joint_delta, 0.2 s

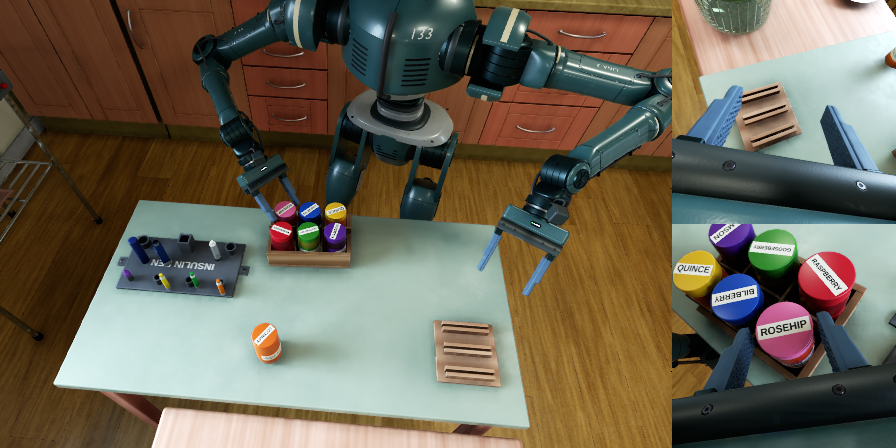R joints 19 60 -42 121 -103 45 -30, 388 -137 99, 27 69 -67, 93 -37 0, 61. L joints 99 98 -109 130 -125 39 37, 443 366 230, 75 -14 -64, -18 -98 0, 76. Torso joints 435. Base. Camera 934 245 909, -55 -24 -80, -42 91 1

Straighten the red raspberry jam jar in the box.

R523520519533517526532534 B500500500
